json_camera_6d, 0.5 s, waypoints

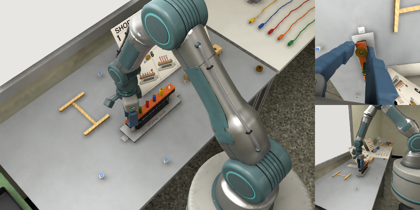R -99 33 1296, 0 57 82, -34 -78 53, 32. Camera 1187, 0 -57 -82
{"arm": {"position": [-0.099, 0.033, 1.296], "rotation": [-0.942, 0.277, -0.190, -0.336, -0.776, 0.534], "gripper": 0.032}}

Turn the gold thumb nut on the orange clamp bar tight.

{"arm": {"position": [-0.109, 0.045, 1.287], "rotation": [-0.050, 0.826, -0.561, -0.999, -0.039, 0.032], "gripper": 0.032}}
